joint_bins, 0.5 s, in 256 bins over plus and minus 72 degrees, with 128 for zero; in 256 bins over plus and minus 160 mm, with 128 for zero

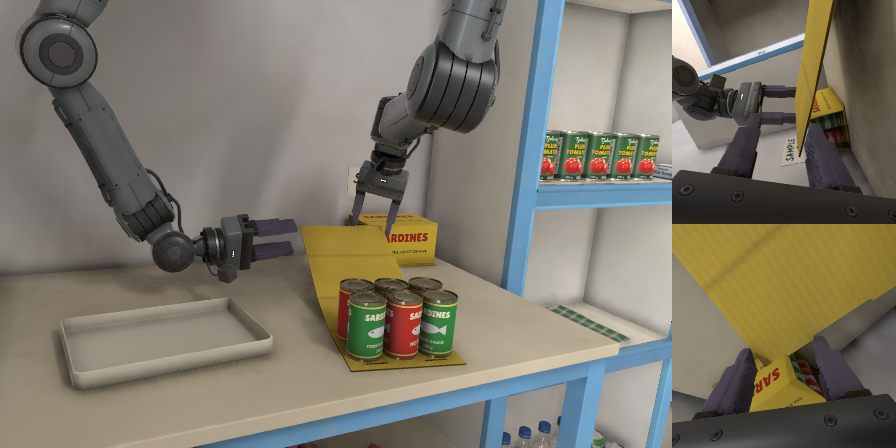R joints -14 -8 -20 95 15 -68 -1, 374 -42 114, 22 19 -96, -8 98 18, 60. L joints -17 24 -38 62 -22 61 50, 223 92 103, 58 -81 8, 43 22 -88, 46. Torso joints 711. Base. Camera -740 -216 361, 95 21 -22, 23 -97 6

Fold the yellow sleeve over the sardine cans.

120 128 131 139 123 129 126 149 131 123 127 127 128 123 128 125 128 128 128 128
